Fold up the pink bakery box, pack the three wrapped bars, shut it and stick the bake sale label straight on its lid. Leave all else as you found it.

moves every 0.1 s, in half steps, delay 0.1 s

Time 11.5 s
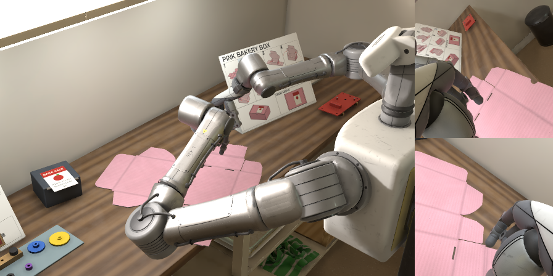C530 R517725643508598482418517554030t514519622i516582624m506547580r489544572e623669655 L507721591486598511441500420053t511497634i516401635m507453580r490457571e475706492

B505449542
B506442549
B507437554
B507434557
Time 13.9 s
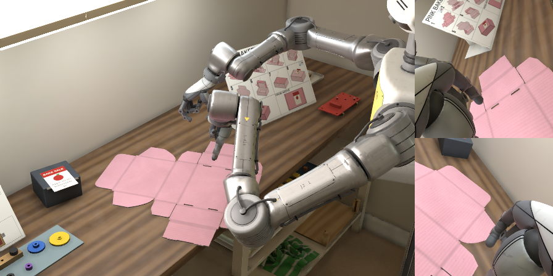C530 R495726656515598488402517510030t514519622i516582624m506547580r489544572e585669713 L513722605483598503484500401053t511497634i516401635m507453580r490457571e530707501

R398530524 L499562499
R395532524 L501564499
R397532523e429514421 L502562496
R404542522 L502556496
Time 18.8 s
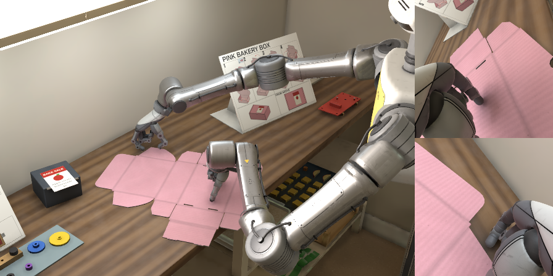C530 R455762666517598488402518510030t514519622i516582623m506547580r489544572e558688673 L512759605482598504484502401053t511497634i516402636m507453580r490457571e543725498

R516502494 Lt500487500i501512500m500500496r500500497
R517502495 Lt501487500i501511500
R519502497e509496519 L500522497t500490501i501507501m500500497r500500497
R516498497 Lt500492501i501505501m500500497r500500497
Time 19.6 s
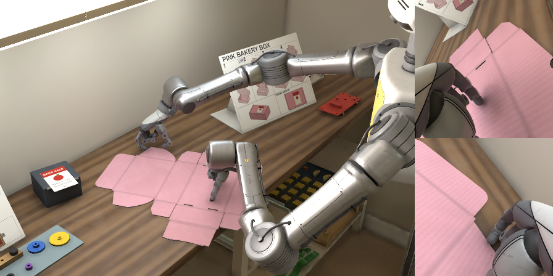C530 R459760665516598488402518511033t514519622i515589624m506547580r489544572e561687681 L512759605482598504484501401053t511497634i515403635m507453573r490456565e543725498

R510456496500500506500i502488498 Li501500500m500500503r500500502
R516448494500500508500i502486498 Lt500498501m500500503r500500503
R523442493501500510500i502486497 Lm500500502
R533440489501500507500i502485497 Lt500498500m500500502r500500502
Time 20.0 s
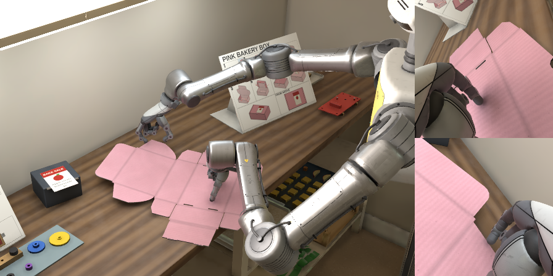C530 R460752665512599488401513511033t514519622i515589624m506547580r489544572e565684688 L512760605482598504484501401053t511497634i516403635m507453576r490456567e543725498

R539444486501500507500i502485497 Li500499501
R543452482500500508500i502484497e533482546 Lr500501501
R545464484500498506500i503483496e529484538 Lm500500501
R536478486499498501500i503483496e519490524 Lr500500501
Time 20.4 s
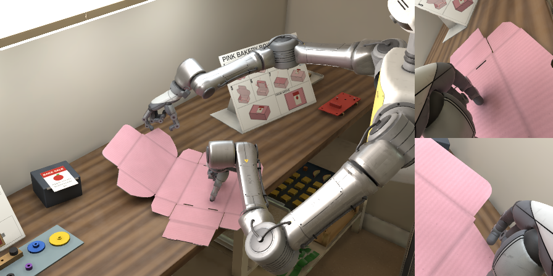C530 R466739663504599490401505513032t514519622i516586624m506547580r489544572e572679699 L512759605482598505483502401053t511498633i516403635m507453578r490456569e543725498

R520490490 Lm500500501
R510500493i501493499
Ri500496500
Ri499507502
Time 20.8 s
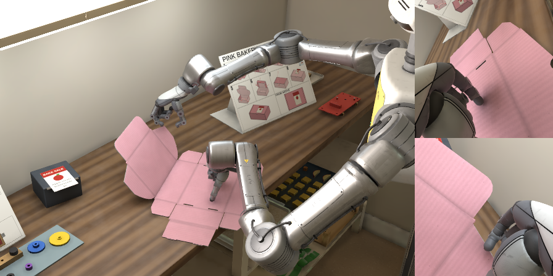C530 R471736661503599489401504512025t514518622i518572620m507547580r489544572e575678703 L512759605482598505483502401053t511497633i516403635m507453579r490456570e543725498

Ri498510503
Ri498510502
Ri499505501 L500524497
R499500501
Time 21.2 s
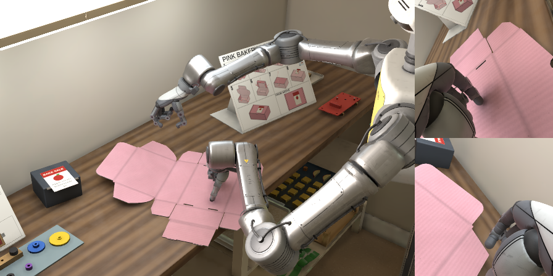C530 R471736661503599489401504512029t514519622i517580623m507547580r489544572e575678703 L512759605482598505483502401053t511497633i516403635m507453579r490456570e543725498

R496502501
hold
hold
R500500500
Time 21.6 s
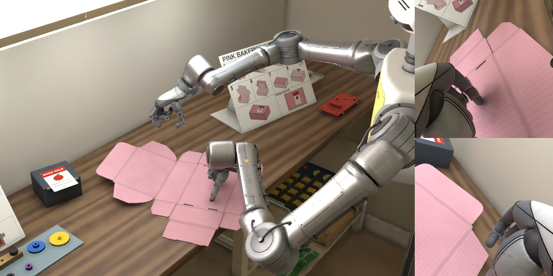C530 R470736662503599489401505512030t514519622i516582624m507547580r489544572e575678702 L512759605482598505483502401053t511497633i516403635m507453579r490456570e543725498

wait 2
Re502538490
R499500499e508572482
Re504584472
Re503584465
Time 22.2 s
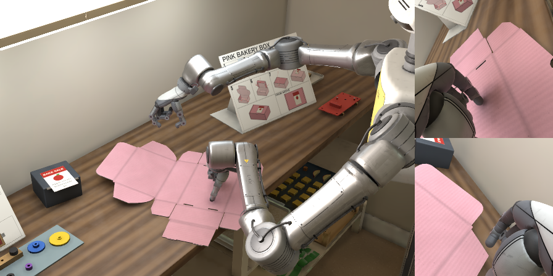C530 R470736661503599489401505512030t514519622i516582624m507547580r489544572e576685701 L512759605482598505483502401053t511497633i516403635m507453579r490456570e543725498

R500500500501500501500e502582458
Re500580449
R500500500e496572442
Re492566434
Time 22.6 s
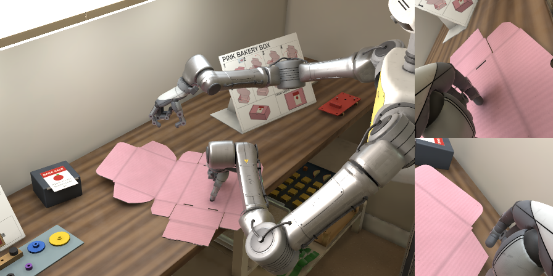C530 R470736661503599489401504512030t514519622i516582624m507547580r489544572e577702693 L512759605482598505483502401053t511497633i516403635m507453579r490456570e543725498

Re490560429
Re487554423
Re489536440
hold
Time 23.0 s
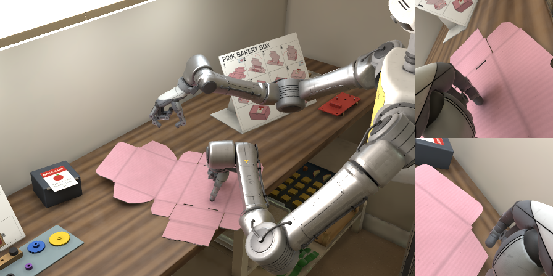C530 R470736662503599489401504512030t514519622i516582624m507547580r489544572e576716679 L512759605482598505483502401053t511497633i516403635m507453579r490456570e543725498

R499500501
hold
hold
R476500500499500493500
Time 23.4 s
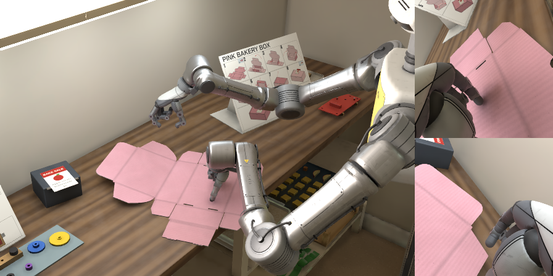C530 R470736662503599489401504512030t514519622i516582624m507547580r489544572e575718675 L512759605482598505483502401053t511497633i516403635m507453579r490456570e543725498

R452506503498500486500
R434530508498500480500
R433554512498498480500
R455546513498498486500
